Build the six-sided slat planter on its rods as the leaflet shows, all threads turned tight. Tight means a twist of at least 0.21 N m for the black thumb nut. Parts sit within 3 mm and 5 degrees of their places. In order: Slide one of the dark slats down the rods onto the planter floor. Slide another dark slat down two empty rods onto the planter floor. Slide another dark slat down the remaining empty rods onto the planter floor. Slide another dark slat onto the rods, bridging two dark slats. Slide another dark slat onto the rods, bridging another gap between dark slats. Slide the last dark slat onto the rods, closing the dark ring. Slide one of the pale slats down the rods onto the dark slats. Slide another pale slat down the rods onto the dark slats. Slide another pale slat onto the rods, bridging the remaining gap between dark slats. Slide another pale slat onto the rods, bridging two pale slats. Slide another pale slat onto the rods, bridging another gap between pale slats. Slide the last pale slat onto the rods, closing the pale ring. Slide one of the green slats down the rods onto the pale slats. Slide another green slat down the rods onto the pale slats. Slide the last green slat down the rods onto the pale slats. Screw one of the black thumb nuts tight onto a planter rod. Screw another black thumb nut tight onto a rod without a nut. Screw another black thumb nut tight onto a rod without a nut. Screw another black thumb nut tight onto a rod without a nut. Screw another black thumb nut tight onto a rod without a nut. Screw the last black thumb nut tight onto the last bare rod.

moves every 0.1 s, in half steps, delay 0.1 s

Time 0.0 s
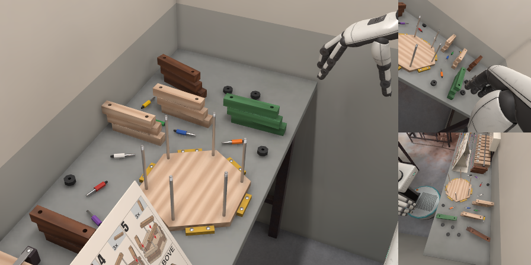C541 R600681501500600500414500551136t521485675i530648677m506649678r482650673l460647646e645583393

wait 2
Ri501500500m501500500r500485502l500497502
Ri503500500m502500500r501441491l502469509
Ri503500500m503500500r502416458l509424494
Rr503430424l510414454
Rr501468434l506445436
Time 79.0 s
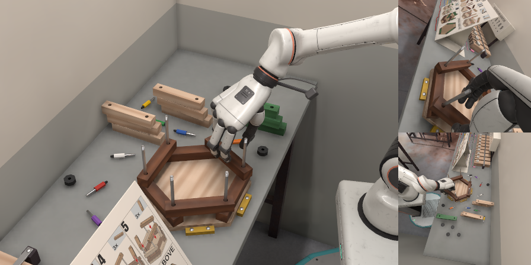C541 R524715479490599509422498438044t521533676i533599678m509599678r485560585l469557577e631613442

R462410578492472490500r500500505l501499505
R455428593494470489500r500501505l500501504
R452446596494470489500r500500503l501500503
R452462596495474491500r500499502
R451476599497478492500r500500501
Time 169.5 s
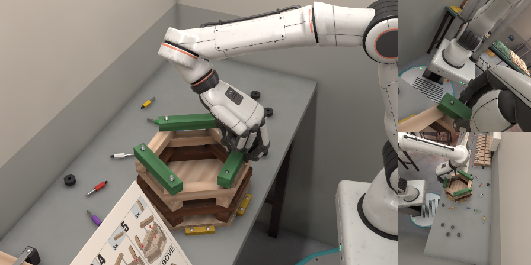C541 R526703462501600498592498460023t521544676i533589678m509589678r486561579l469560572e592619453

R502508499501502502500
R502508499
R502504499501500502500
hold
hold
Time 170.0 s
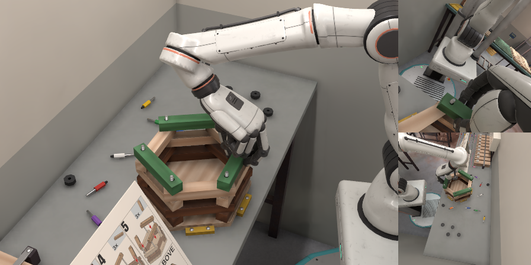C541 R526706462500600499591499460023t521544676i533589678m509589678r486561579l469560572e592619453

R503500501500500500500t501527491i499486496m499486495
Rt500508498i500496499m500496499
Rt500499500i500501500m500501500
R503498501t500499500i499502500m500501500
R503496501t500499500i499502500m500502500
R501492502t500499500i500502500m500502500
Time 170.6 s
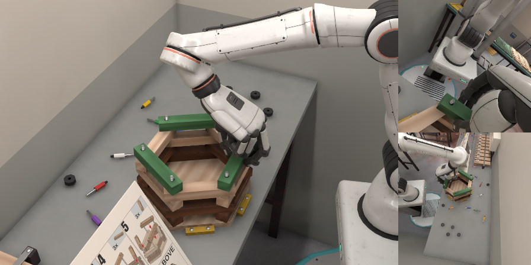C541 R527706462500600499592500460028t521541677i533591678m509591679r486561579l469560572e592619453

R500484500t500494500i500506500m500506500r500499502l500499502
R502472499t500491500i501509500m500509500r500496505l501498505
R503452501t500493500i500507500m500507499r500495507l502496506
R503440501i500503500r500498508l501498507
R503446501r500500506
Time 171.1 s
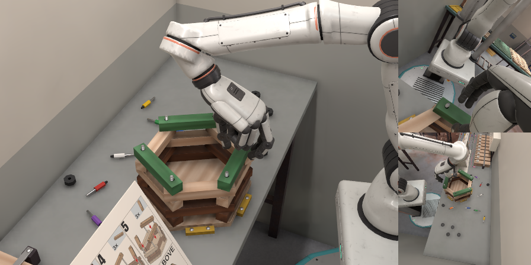C541 R527698462499600499592500460045t521533677i533600678m510600678r486557586l470556577e594618453

R502460499m499500500r500500503l500500504
R500480500r500500503
Rr500500503l500500503
Rr500500503
R503498501l501500502
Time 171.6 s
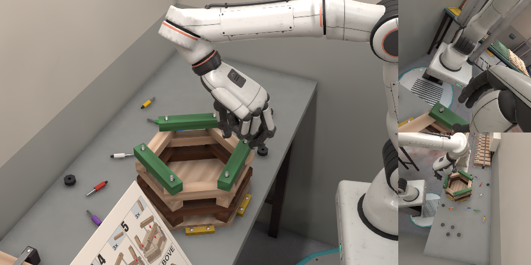C541 R526691462500600499592500460046t521533677i533600678m509600678r486557592l469556583e595618453

hold
hold
Rt501495501i500507502m500494497
Rt500481502i497523503m499476481
Rt501467502i494533502m499464456
Rt500463499i492534498m500470444
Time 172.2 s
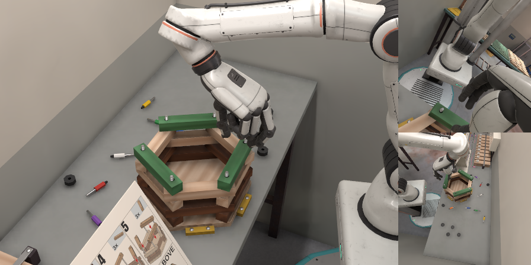C541 R527691462500600499592500460052t521526678i533609680m508590672r486557593l470556585e595618453

Rt500470496i492525495m501488456
Ri494514496m501498473
hold
Rm500500494
Rt500503501i499497501
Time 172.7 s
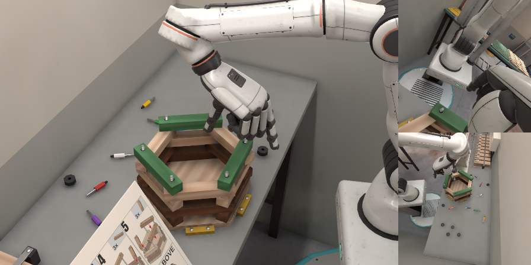C541 R527691462500600499592500460098t521485675i522647677m508562608r486557593l470556585e595618453

R508500505t500509501i499492501
R514500516t500511501i500488501
R524504530t500512500i500490500
R532508541t500511500i500494499
R540514556t500512500i500493499
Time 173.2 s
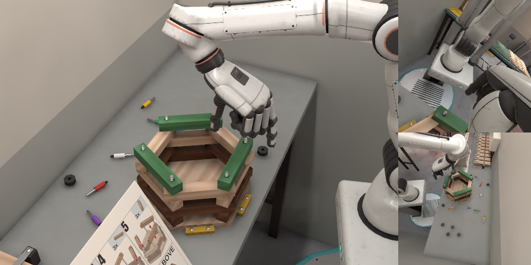C541 R529691465500600499592500460080t521496677i521633679m508562606r486557593l470556585e597617453

R542518563t500513500i500490500
R541522570t500512500i500490500
R540524575t500511500i500489500
R536524576t500510500i500489500
R534524575t500510500i500489500
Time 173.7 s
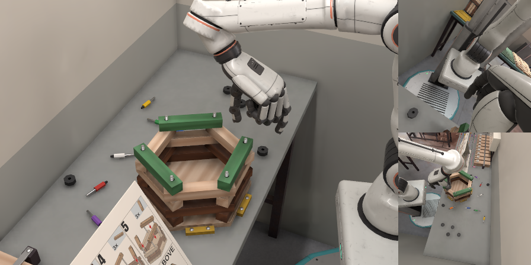C541 R540697482499600498591500460054t521515677i521620678m508562606r486557593l470556585e602616456

R531524578502498499500t500509500i500488500
R528524577502496499500t500509500i500488500
R527526580502492499500t500509500i500494500
R523526581502490499500t500502500i500494500
R520526582504486499500t500503500
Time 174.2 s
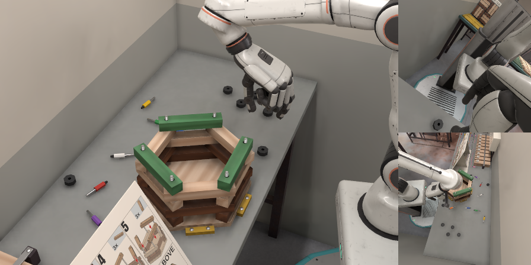C541 R548704503499600498593500462031t521530677i521603678m508562605r486557593l470556585e601617461

R517528581504484499500i500495499
R514528580503482501500t501509499i501490498m500500497r500501497l500500497
R511528581503480501500t501501500i500498500m501500500r500500501l500499500
R509528582504480501500i499502500m500500501
R504528581504478501500t500497501
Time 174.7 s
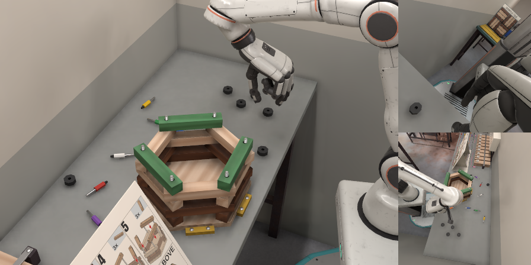C541 R552712525500600498597500477021t522536676i522595677m509561603r486557592l470556583e596620468

R502528580503476501500
R498528582503476501500l500501500
R495530579504476501500
R493530579504474501500
R490532576503472501500
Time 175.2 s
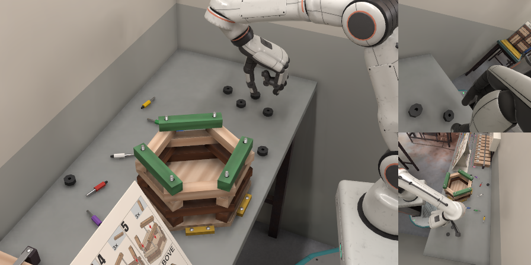C541 R552720547500600498600500497026t522533677i522599678m509562606r486557594l470556585e591625478

R488532572503474501500
R486530561505476502500
R487526547505480502500
R489522529503486501500
R493518515503492501500
